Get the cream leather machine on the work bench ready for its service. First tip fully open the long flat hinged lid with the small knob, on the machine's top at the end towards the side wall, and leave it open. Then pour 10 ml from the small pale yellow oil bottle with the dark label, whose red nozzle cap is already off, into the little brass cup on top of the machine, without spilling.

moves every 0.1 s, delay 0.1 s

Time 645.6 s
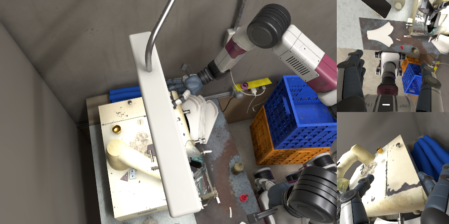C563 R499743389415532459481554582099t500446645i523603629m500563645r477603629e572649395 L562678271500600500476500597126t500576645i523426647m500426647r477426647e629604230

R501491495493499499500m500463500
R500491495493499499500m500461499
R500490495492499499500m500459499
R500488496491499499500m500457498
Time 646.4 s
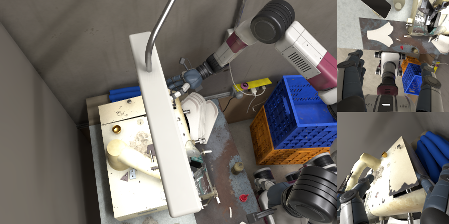C563 R499736390416527453483570569075t500446645i523603629m500539646r477603629e575648399 L562678271500600500476500597126t500576645i523426647m500426647r477426647e629604230

R500494497m500492499r500497503
R499497498m500502501r500496504
Rm500508503r500495505
Rm500513503r500494506
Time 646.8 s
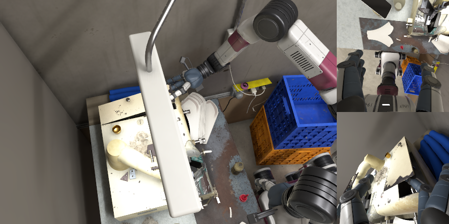C563 R499734389416527452484571568060t500446645i523603629m500523644r477607625e576646398 L562678271500600500476500597126t500576645i523426647m500426647r477426647e628604230

R499498498m500515502r500493507
Rm500515501r500492507
Rm500513500r500492507
R498496497m500510499r500492507
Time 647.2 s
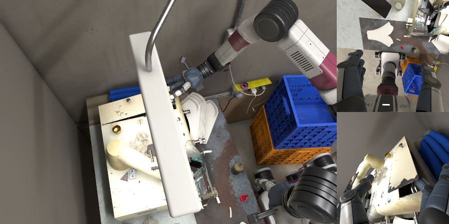C563 R499734389417527452483571568078t500446645i523603629m500542647r477606626e576646398 L562678271500600500476500597126t500576645i523426647m500426647r477426647e628604230

R497490496500501502500m500507499
R494480493502503504500m500504499r500493506
R490467490505505507500r500493506
R485457487508505509500r500494505e507469481
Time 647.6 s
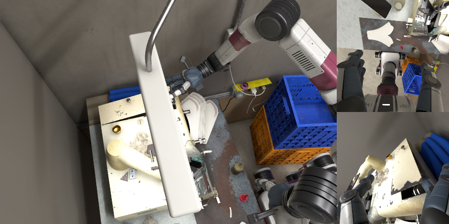C563 R498730388415526454483570570091t500447645i523603629m500555646r477602629e577643397 L562678271500600500476500597126t500576645i523426647m500426647r477426647e629604230

R481453485510506510500m500496501r500501500e505469475
R477453484512506511500m500494501r500504497e504473474
R472456485513505512500m500492501r500504496e501478473
R468458485513504512500m500491501r500502498e497484472
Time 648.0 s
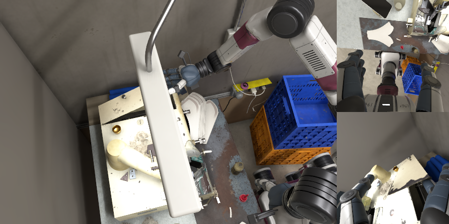C563 R491712382409520464481557580094t500447645i523603629m500558646r477600631e579631388 L562678271500600500476500597126t500576645i523426647m500426647r477426647e628604230

R463462486513504511500m500491501e493490472
R459466486513503510500m500491501e489496472
R456471486512502509500m500492501e485502472
R454475486512502509500
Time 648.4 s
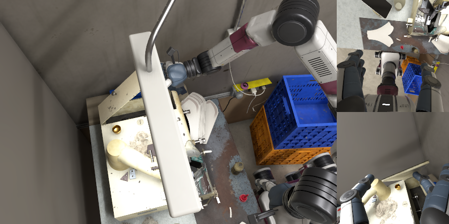C563 R476696377405511472478537590088t500447645i523603629m500553646r477602629e577626376 L562678271500600500476500597126t500576645i523426647m500426647r477426647e629604230

R452481486512502509500
R451485486512501509500
R450490487512501508500
R450495487511501507500m500499500
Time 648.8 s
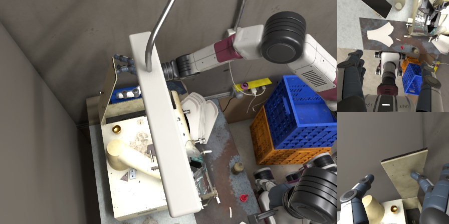C563 R456687371403504475476518595084t500446645i523603629m500549647r477602629e568632366 L562678271500600500476500597126t500576645i523426647m500426647r477426647e629604230

R454498489509501505500
R459500490507501503500m500503500
R466500492504501502500m500504500
R473500494502500501500
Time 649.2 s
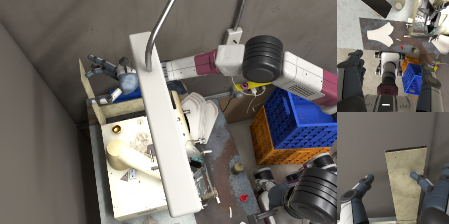C563 R436685366403500476476503597084t500446645i523603629m500548647r477602629e559646360 L562678271500600500476500597126t500576645i523426647m500426647r477426647e629604230

R481500497
R489501499
hold
R499500500500501500500
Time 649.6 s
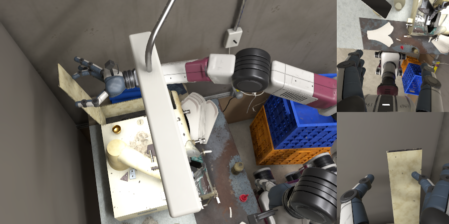C563 R427685364403500476476501597087t500446645i523603629m500552647r477602629e555655360 L562678271500600500476500597126t500576645i523426647m500426647r477426647e629604230

hold
hold
Rt500499500i500499501m500501500
Rt500495501i500494505m500505501r500495504
Rt500490502i500485511m500512501r500486511
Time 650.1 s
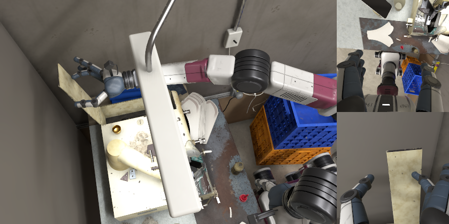C563 R427685364403500477477501597087t500446645i523603629m500552647r477602629e555655359 L562678271500600500476500597126t500576645i523426647m500426647r477426647e628604230

Rt500483501i500479514m500517500r500477515
Rt500485500i500478513m500516499r500477513
Ri500484508
Rt500493498
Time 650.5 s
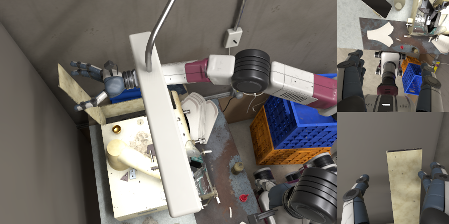C563 R427685364403500477477501597120t500431647i523583643m500569647r477582643e555655359 L562678271500600500476500597126t500576645i523426647m500426647r477426647e628604230

hold
Rt500497499
R503501500t500505499i500494500m500494500r500493500
R510503501500499500500t500512500i500488500m500488500r500487500
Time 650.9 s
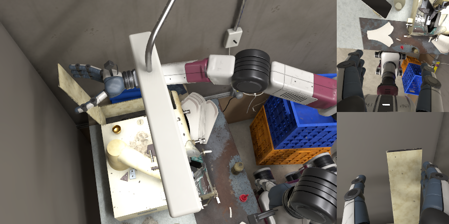C563 R427685364403500477477501597126t500425645i523574647m500574647r477575646e555655359 L562678271500600500476500597126t500576645i523426647m500426647r477426647e629604230

R521505501501497500500i500489500m500489500r500488500
R536510502501495499500t500509500i500489500m500489500r500489500e511473502
R549514503501494499500t500507500i500489500m500489500r500488500
R556516503502492498500t500506500i500489500m500489500r500488500
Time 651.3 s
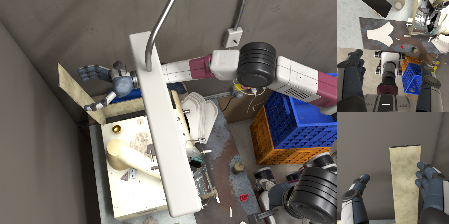C563 R436688364404500473473500596105t500437645i523561647m500560647r477560647e558648360 L562678271500600500476500597126t500576645i523426647m500426647r477426647e628604230

R558517504502490498500t500506500i500489500m500489500r500489500
R559517504502488498500t500507500i500489500m500489500r500488500
R559518503502487497500t500508500i500489500m500489500r500489500e514484515
R559518503503486497500t500509500i500496500m500496500r500495500e511489513
